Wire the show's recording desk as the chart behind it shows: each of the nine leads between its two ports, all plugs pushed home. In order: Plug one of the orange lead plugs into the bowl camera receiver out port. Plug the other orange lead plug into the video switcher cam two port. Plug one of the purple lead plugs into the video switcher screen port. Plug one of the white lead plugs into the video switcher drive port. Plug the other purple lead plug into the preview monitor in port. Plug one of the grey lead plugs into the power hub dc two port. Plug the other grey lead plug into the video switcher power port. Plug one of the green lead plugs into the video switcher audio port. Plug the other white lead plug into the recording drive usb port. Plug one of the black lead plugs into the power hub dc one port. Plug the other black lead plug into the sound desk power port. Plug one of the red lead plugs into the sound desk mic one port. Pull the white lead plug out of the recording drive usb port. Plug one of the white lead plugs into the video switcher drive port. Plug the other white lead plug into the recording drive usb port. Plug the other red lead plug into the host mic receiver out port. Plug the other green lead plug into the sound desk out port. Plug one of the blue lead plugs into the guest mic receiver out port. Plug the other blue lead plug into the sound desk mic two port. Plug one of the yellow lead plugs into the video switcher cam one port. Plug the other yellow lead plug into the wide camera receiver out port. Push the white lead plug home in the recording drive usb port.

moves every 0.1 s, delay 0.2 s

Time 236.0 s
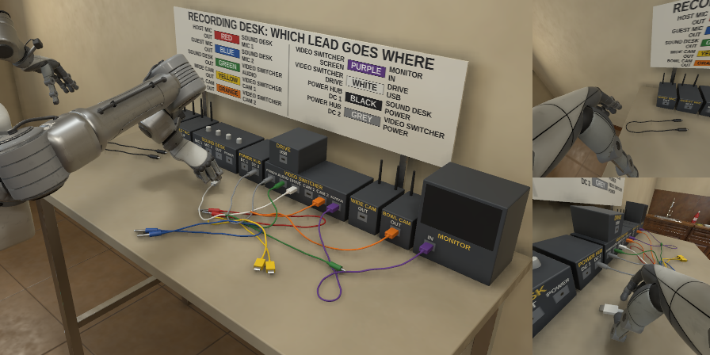C527 R460680604525591534581500441013t516530622i518572624m507547580r489543571e451587537 L347629646542591498494500400104t509510633i525388635m506387635r489387631e243567591

R503502498501491500500
R503501498500491500500
R502502498500492500500
R503505500500493500500
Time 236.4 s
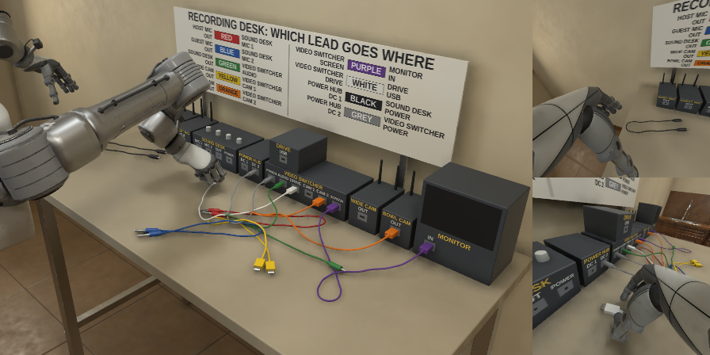C527 R461681604520591537588500452013t516530622i518572624m507547580r489543571e454585534 L347629646542591498494500400104t509510633i525388635m506387635r489387631e243567591

R503508502500495500500
R503509503
R502509503
R501506501
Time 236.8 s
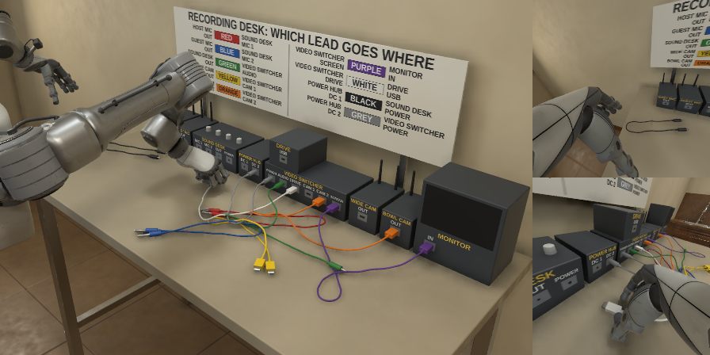C527 R462684605517591538592499460013t516530622i518572624m507547580r489543571e455587534 L347629646542591498494500400104t509510633i525388635m506387635r489387631e243567591

R500503500
R500503499
hold
Rt500500501
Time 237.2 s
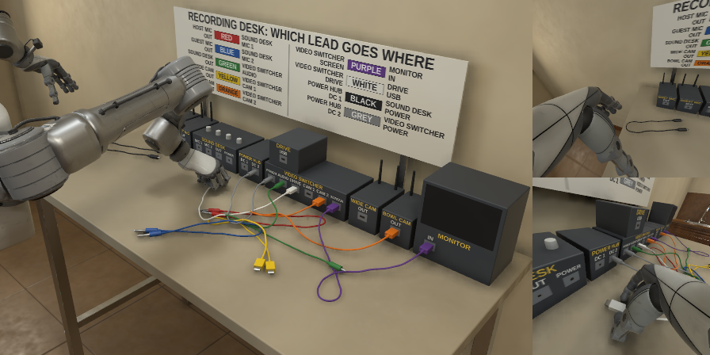C527 R462686606517591538592499460013t516530622i518571623m507547580r489543571e454588535 L346628646542591498494500400104t509510633i525388635m506387635r489387631e243567591

hold
Rt500501501i500499501
Rt500504501i500496501
hold
Rt501504500i500495500
Rt501504500i501495500
